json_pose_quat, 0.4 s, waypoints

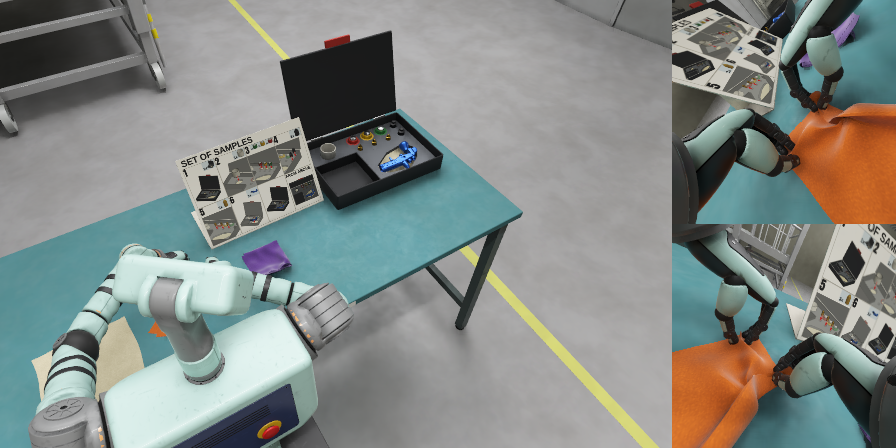R 521 -97 12, 22 27 -94, 90 -42 9, 0, tips 14 38 101, 18 48 104, 4 48 102. L 573 -39 13, -2 -4 -100, -49 87 -3, 7, tips 13 -28 104, 18 -48 106, 4 -48 105. Base. Camera -386 -19 1180, 57 -34 -75, -51 -86 0
{"right": {"position": [0.521, -0.097, 0.012], "rotation": [0.054, -0.828, -0.534, -0.166], "gripper": 0.000, "thumb": [0.014, 0.038, 0.101], "index": [0.018, 0.048, 0.104], "middle": [0.004, 0.048, 0.102]}, "left": {"position": [0.573, -0.039, 0.013], "rotation": [0.013, 0.254, -0.967, 0.018], "gripper": 0.007, "thumb": [0.013, -0.028, 0.104], "index": [0.018, -0.048, 0.106], "middle": [0.004, -0.048, 0.105]}, "base": [0.000, 0.000, 0.000]}

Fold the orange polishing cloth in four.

{"right": {"position": [0.520, -0.096, 0.008], "rotation": [0.058, -0.830, -0.532, -0.160], "thumb": [0.015, 0.047, 0.097], "index": [0.017, 0.039, 0.101], "middle": [0.004, 0.047, 0.103]}, "left": {"position": [0.572, -0.037, 0.010], "rotation": [0.014, 0.254, -0.967, 0.018], "gripper": 0.000, "thumb": [0.013, -0.035, 0.104], "index": [0.018, -0.039, 0.104], "middle": [0.004, -0.041, 0.105]}}
